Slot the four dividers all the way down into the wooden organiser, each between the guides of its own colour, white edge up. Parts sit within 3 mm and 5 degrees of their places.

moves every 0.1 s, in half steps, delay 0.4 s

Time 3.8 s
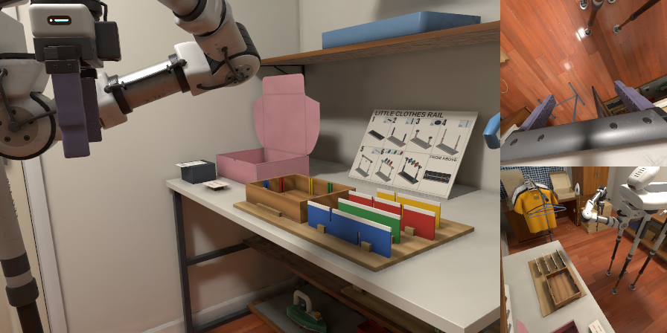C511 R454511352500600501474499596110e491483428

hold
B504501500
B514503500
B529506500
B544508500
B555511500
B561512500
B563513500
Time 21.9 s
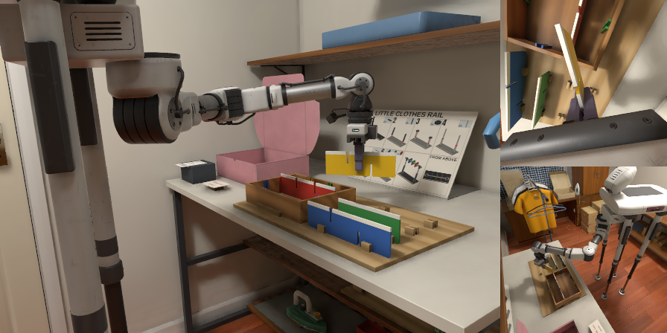C511 R570557516500600500540500592003e481507518

R398504579502438501500e411500504
R400504575500438500500e416498500
R419504561499450502500
R446504541499466502500
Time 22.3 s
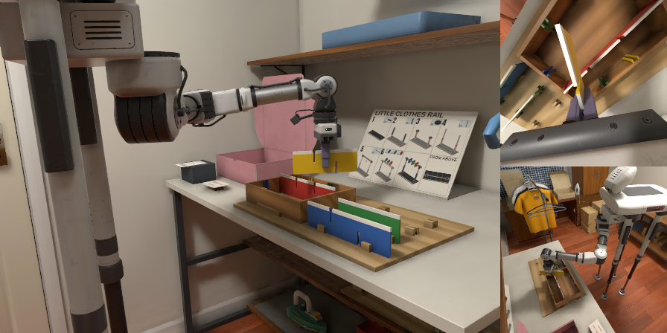C511 R552557530500600500501500600003e461509522

R473514520502482501500
R489520508
R499516502500500500500
hold
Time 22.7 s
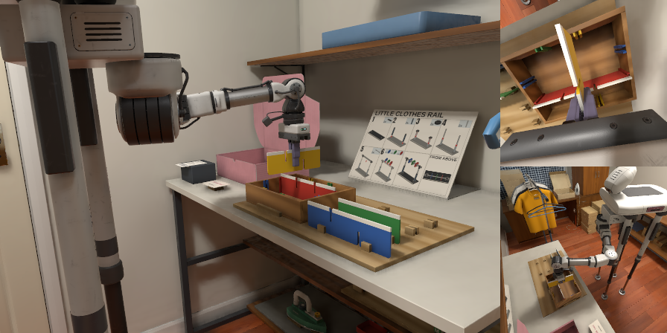C511 R530558547500600500455500589003e444509522

hold
hold
R502508496
R505516496
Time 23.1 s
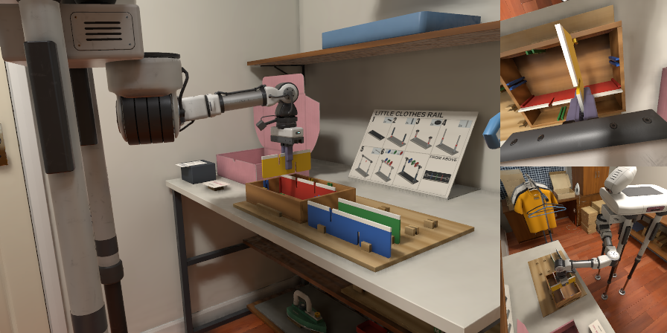C511 R526561550499600500448500585003e441511522

R504524497
R502524501
R500522500
R498520499
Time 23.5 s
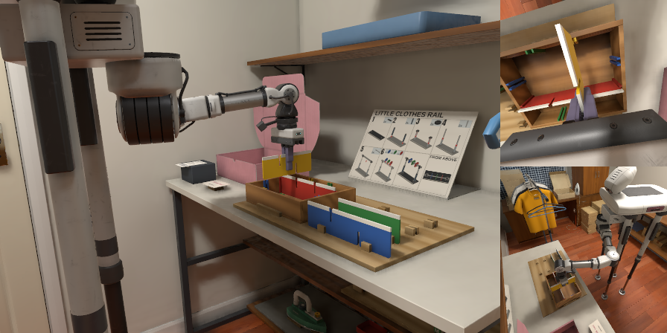C511 R526561550499600500448500585003e442511522

R498520499
R500520500e498506499
R500524500e498506499
R500532500e496510498
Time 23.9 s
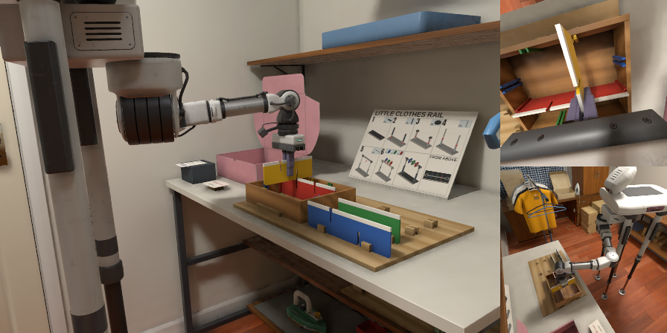C511 R527567549499600500448500585003e442514522

R500540500
R501540498
R501538498
R501536498
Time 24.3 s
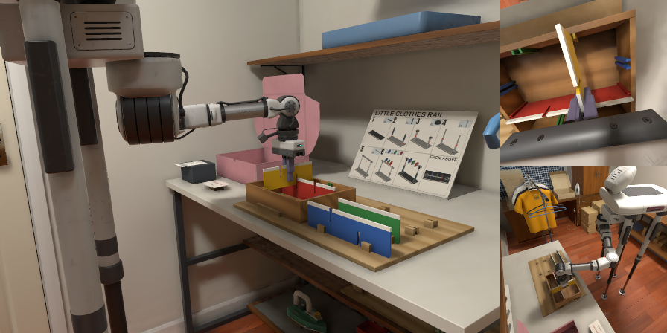C511 R527571549499600500448500585003e442516522

R501526498
R501516498
hold
hold
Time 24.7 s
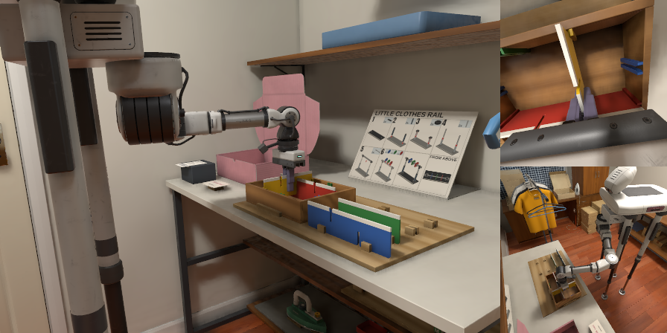C511 R527579549499600500448500585003e442520521

hold
R501502498500500500519
hold
hold
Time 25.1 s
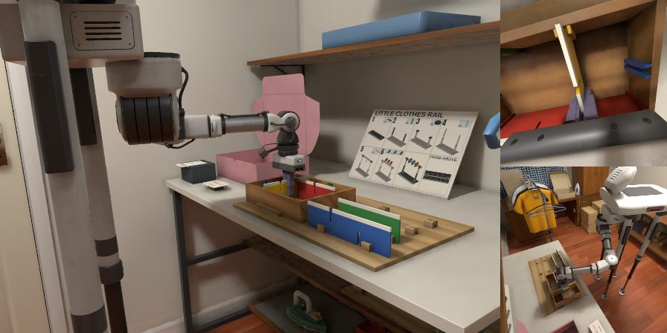C511 R527582549500600500448500585003e442522521

hold
R500502500
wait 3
R500478500500500500508
R500454500
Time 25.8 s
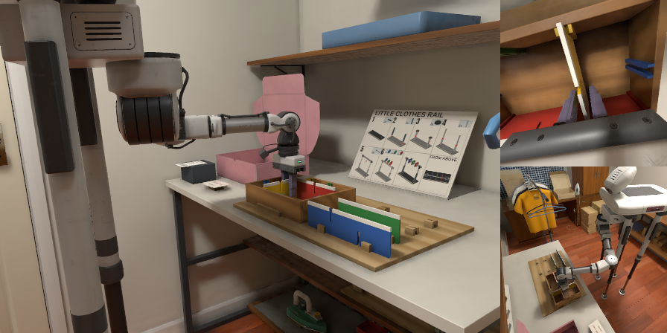C511 R527582549500600500448500585022e442522521

R500432500e502464505
R502428496500502500500e502458505
R507438479500512500500e498464504
R513460455500524500500
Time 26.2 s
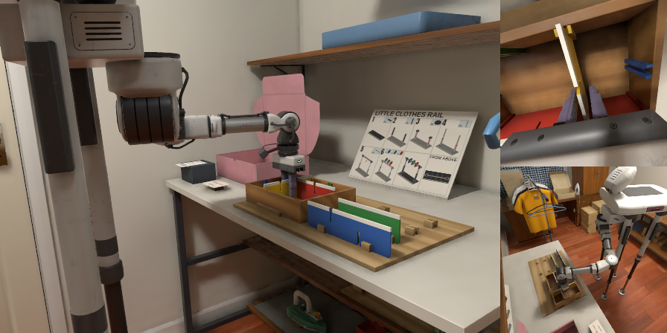C511 R527581549500600500448500585022e441522521

R522482423500542500500
R531494398500556500500e511496501
R534500384500562500500
R533502381500564500500
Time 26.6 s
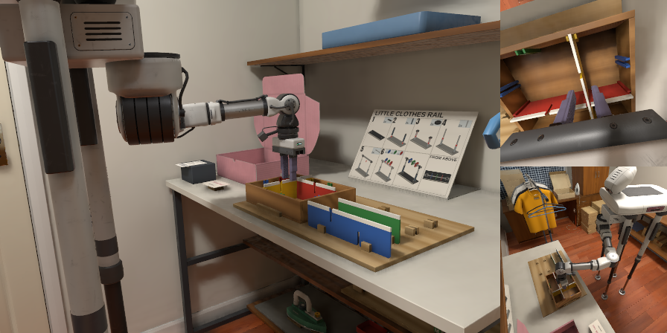C511 R527568548500600500450500587030e441514522

R533504381497564501500e533504502
R535504382499564502500e542500502
R535502382500564500500e552500501
R534504380500564500500e557504499
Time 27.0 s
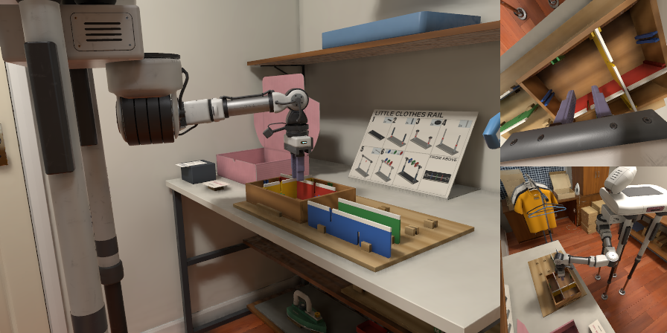C511 R533565529500600501484499599030e443513522

R533504381498564499500e566504495
R533506381498564499500e569502494
R533506381498564499500e582502488
R531506385499560502500e583502486
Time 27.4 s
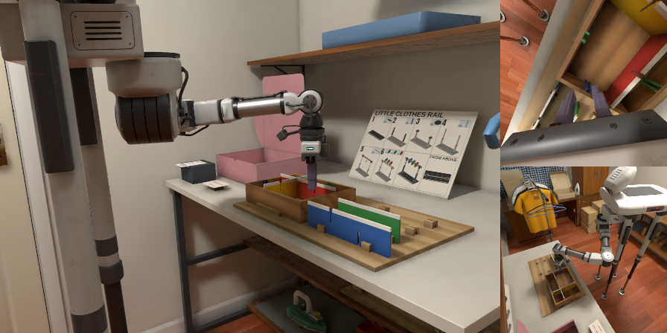C511 R539566504500600501529499596030e452514523

R526504407500548500500
R518506434500534500500
R509502466498518499500
hold
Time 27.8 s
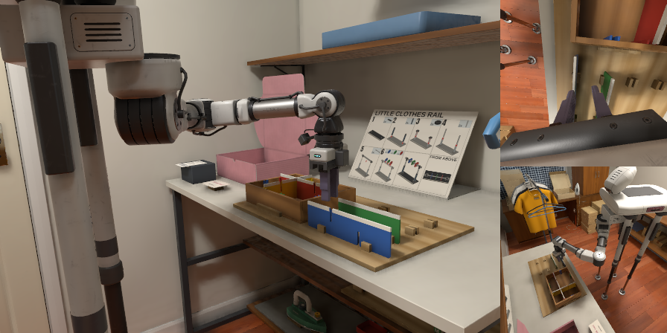C511 R546567480500600500569500573030e466514521

hold
R499500502500500500500
R502504501
R502526501
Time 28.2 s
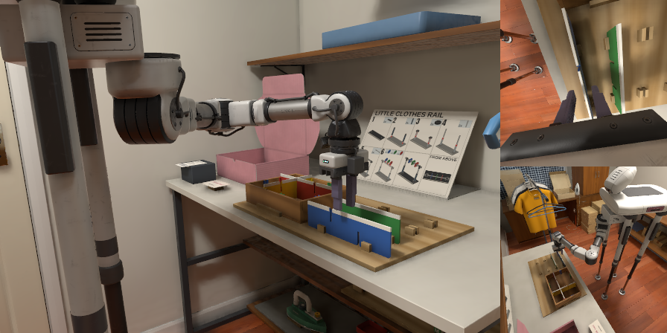C511 R550568466500600501585500553030e478515519

R500548500499500502500
R497562501
R499562502e497528496
R500548500e496518498
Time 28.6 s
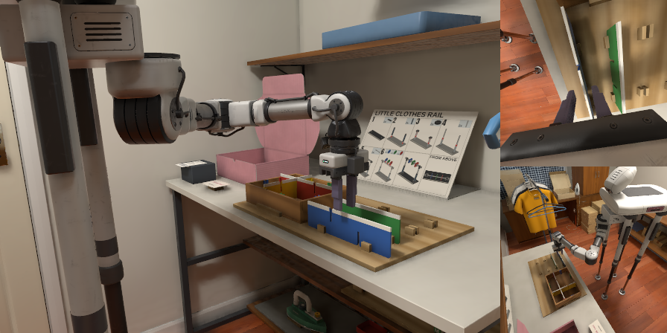C511 R550568465500600500586500552030e478515519

R500530500500498500470
R500516500
R500508500500500500500
hold
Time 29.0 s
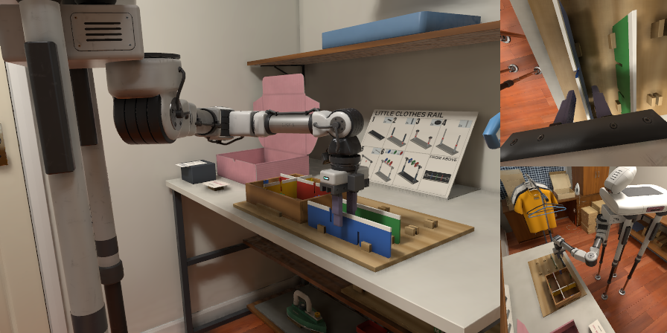C511 R550579466499600500586501552030e477521518

hold
hold
hold
hold
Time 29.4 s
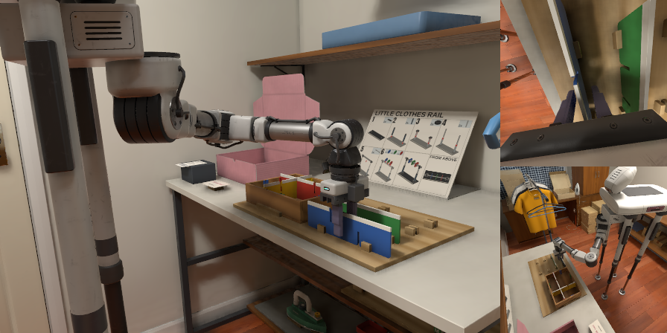C511 R550584466499600500585501552025e477523518

hold
R500482500
R500462500
R500436500
R500422500e504458505
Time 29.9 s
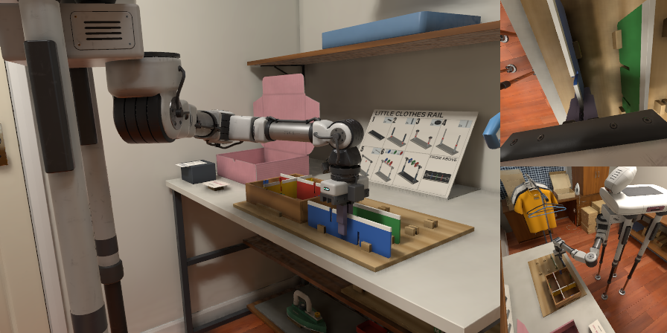C511 R550584466499600500585501552003e477523518

R500414500e504452505
R501418503500498500500e500458504
R502430517500484500500e496468503
R506446535500466500500e488472505
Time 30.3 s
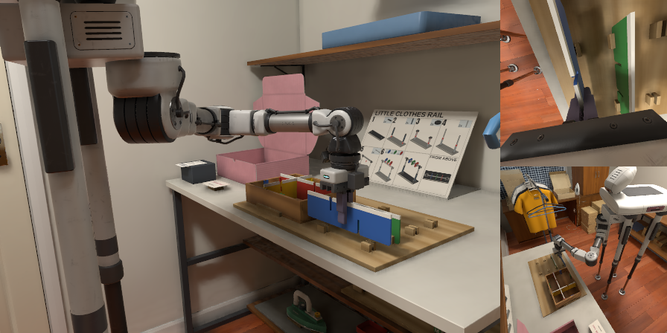C511 R550575466499600500585501552003e477520518

R512470561500442500500e475484509
R514488583500422500500e467492510
R513500594500412500500e466498509
R511502593500412500500e468496508
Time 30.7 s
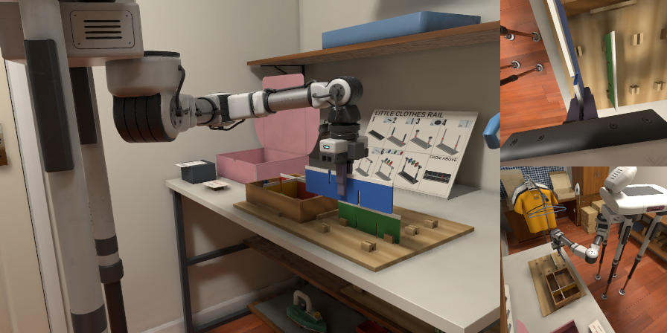C511 R550559468499600500581501558003e477511519

R507502588500412500500e471496507
R501504585500410500500
R496500582502410501500
R491502579502412501500e475496504
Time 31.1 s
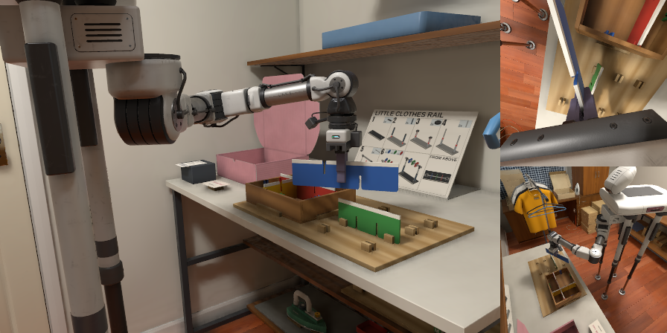C511 R553556484500600499539501592003e472509520

R485502574502412501500
R478502570500410500500
R471502566500410500500e460498506
R464502562500412500500
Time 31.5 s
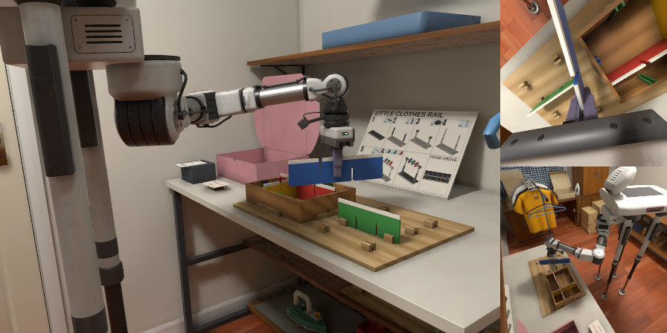C511 R553557501500600499477501597003e466509521

R458500557502412501500
R454502555502412501500
R448502554502410501500e450500500
R443502551500410500500e444498499
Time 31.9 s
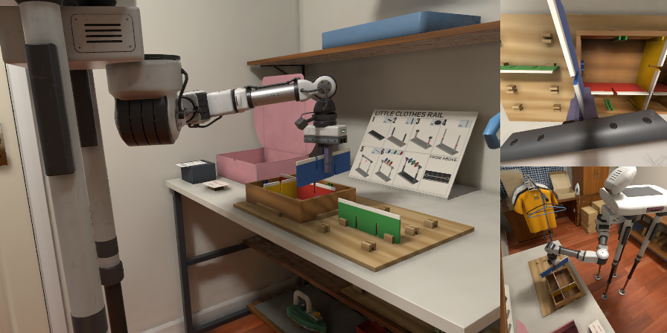C511 R548557516500600499424500565003e460509522

R438502546500412500500e440496497
R439506542500414500500e446506495
R451500535500430500500e453502495
R464502524500452500500e466504495
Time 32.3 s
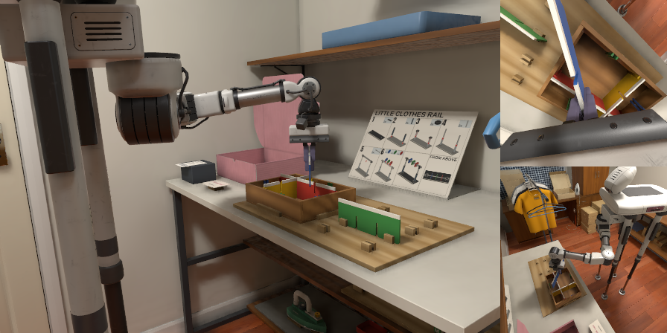C511 R538558527500600500400500507003e450509523

R482512513499474502500e483504498
R494518503
R500516500
hold
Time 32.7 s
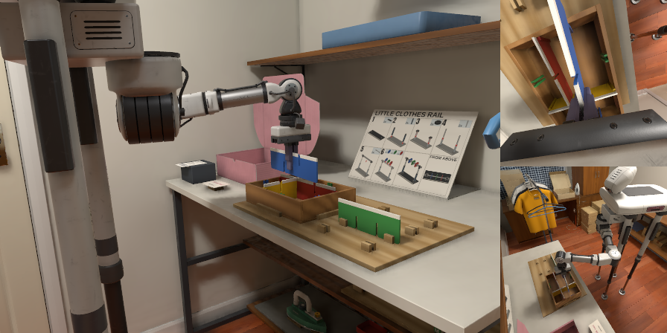C511 R527558535500600500411500454003e439509522

R501502498
hold
hold
hold
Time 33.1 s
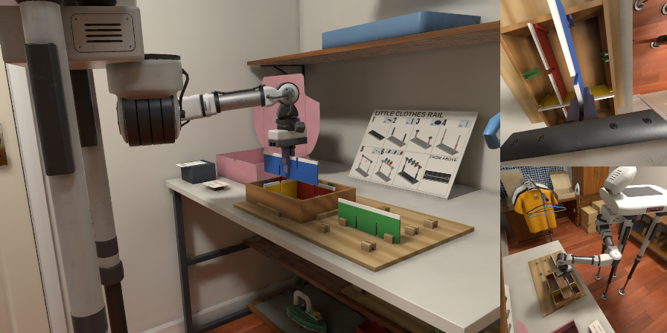C511 R526561536499600500415499448003e437510522

R499508502
R499518502501500498500
R500524500
R500522500
R500520500
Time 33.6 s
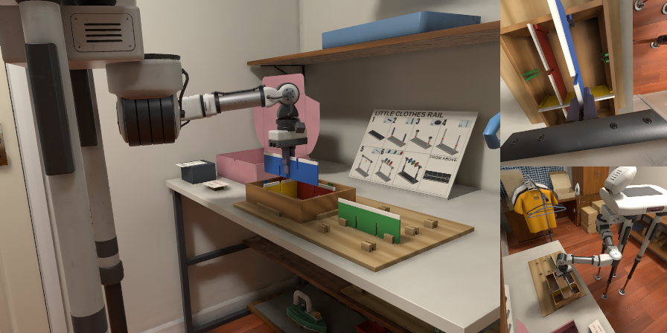C511 R526561536499600500415499448003e437511522

R500520500
R500520500
R500520500
R500526500
